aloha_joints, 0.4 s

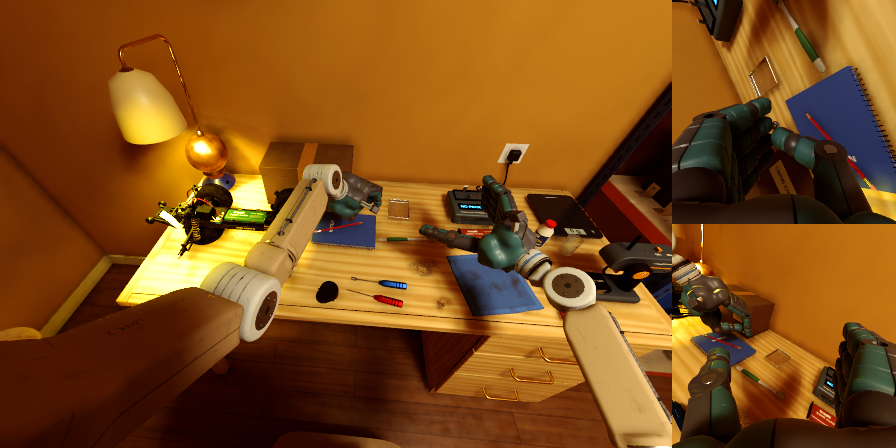R joints 2 28 101 80 -29 22, 627 -263 222, 87 48 -13, 49 -83 27, 156, tips 0 -96 181, 43 93 184, 14 93 184, -14 93 184, -43 93 184. L joints 47 -5 52 16 -57 -21, 763 -18 111, 54 -37 -75, -63 42 -66, 0, tips 0 -4 171, 43 -28 185, 14 -28 185, -14 -28 185, -43 -28 185. Torso joints 544. Camera 104 4 694, 70 6 -72, 8 -100 0
[0.824, -0.084, 0.914, 0.274, -0.995, -0.370, 0.00, 0.000, -0.004, 0.171, 0.043, -0.028, 0.185, 0.014, -0.028, 0.185, -0.014, -0.028, 0.185, -0.043, -0.028, 0.185, 0.039, 0.481, 1.762, 1.400, -0.512, 0.391, 1.00, 0.000, -0.096, 0.181, 0.043, 0.093, 0.184, 0.014, 0.093, 0.184, -0.014, 0.093, 0.184, -0.043, 0.093, 0.184, 0.544]

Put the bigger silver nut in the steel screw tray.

[0.826, -0.083, 0.916, 0.273, -0.998, -0.368, 0.00, 0.000, -0.007, 0.169, 0.043, -0.027, 0.184, 0.014, -0.027, 0.184, -0.014, -0.027, 0.185, -0.043, -0.027, 0.185, 0.041, 0.486, 1.767, 1.392, -0.512, 0.405, 1.00, 0.000, -0.096, 0.181, 0.043, 0.093, 0.184, 0.014, 0.093, 0.184, -0.014, 0.093, 0.184, -0.043, 0.093, 0.184, 0.542]
